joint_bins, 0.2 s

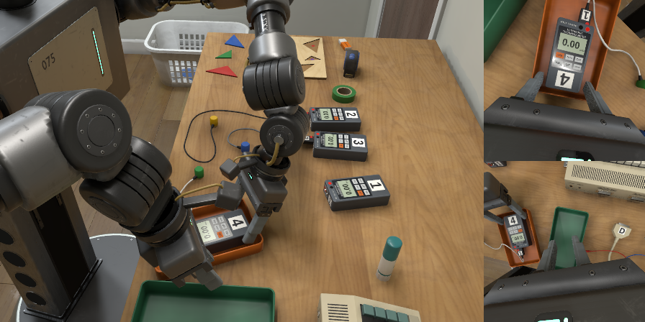R joints 122 55 -103 129 -72 9 -48, 477 -282 165, 30 22 -93, 58 -82 0, 30. L joints 106 -6 -116 82 -50 37 -140, 466 -76 37, -30 -21 -93, -58 81 0, 78. Torso joints 589. Camera 620 -625 686, -20 72 -66, 96 27 0

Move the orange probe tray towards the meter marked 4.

128 128 128 128 128 128 128 70 138 130 129 125 124 140 125 180 128
